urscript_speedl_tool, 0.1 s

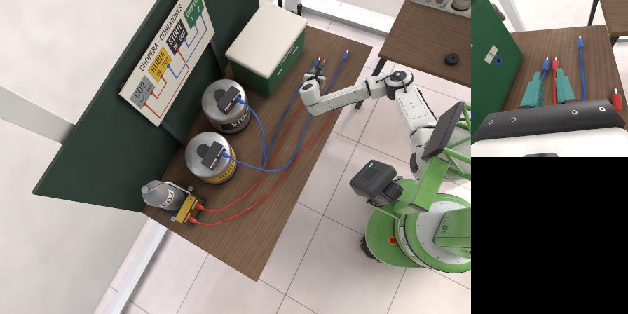R 182 1309 772, 25 54 80, 95 0 -30, 25. Base. Camera 1436, -16 95 26, 99 16 0

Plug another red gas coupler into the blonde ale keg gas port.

speedl(in_tool([-0.045, -0.009, 0.186, -0.46, 0.03, 0.34]), a=5)
rq_move(186)
set_base([0.000, 0.000, 0.00])
